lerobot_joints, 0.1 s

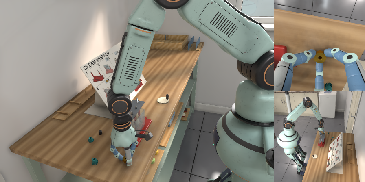R joints -28 41 114 -6 22 -37, 384 215 837, -1 0 -100, 34 94 0, 22, tips 0 -17 146, 17 10 146, -17 10 146. Torso joints 311. Base. Camera 96 679 1421, 38 -79 -49, -91 -40 -7
{"j1.pos": -28.1, "j2.pos": 40.6, "j3.pos": 113.7, "j4.pos": -6.0, "j5.pos": 21.7, "j6.pos": -36.5, "grip.pos": 16, "thumb_x.pos": 0.0, "thumb_y.pos": -17.0, "thumb_z.pos": 146.5, "index_x.pos": 17.4, "index_y.pos": 10.4, "index_z.pos": 146.3, "middle_x.pos": -17.2, "middle_y.pos": 10.2, "middle_z.pos": 146.4, "t1.pos": 311.0, "forward.pos": 0.0, "left.pos": 0.0, "turn_left.pos": 0.0}

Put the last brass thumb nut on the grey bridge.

{"j1.pos": -28.1, "j2.pos": 38.6, "j3.pos": 114.3, "j4.pos": -5.7, "j5.pos": 23.1, "j6.pos": -36.9, "grip.pos": 5, "thumb_x.pos": 0.0, "thumb_y.pos": -5.0, "thumb_z.pos": 141.1, "index_x.pos": 3.4, "index_y.pos": 1.8, "index_z.pos": 138.9, "middle_x.pos": -3.8, "middle_y.pos": 2.5, "middle_z.pos": 139.1, "t1.pos": 311.0, "forward.pos": 0.2, "left.pos": 0.0, "turn_left.pos": 0.0}
